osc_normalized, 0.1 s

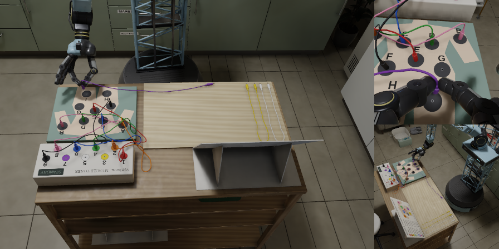R 619 -434 909, 72 -13 -68, -15 -99 3, 1, tips 0 -13 175, 30 94 176, 0 11 178, -30 97 176. Base. Camera 1691 -246 1970, -58 16 -80, 19 98 6

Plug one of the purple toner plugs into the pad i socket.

[-0.011, 0.004, -0.019, 0.000, 0.000, 0.000, 1.00, 0.000, 0.000, 0.000, 0.000, 0.000, 0.000, 0.000, 0.000, 0.000, 0.000, 0.000, 0.000, 0.000, 0.000, 0.000]
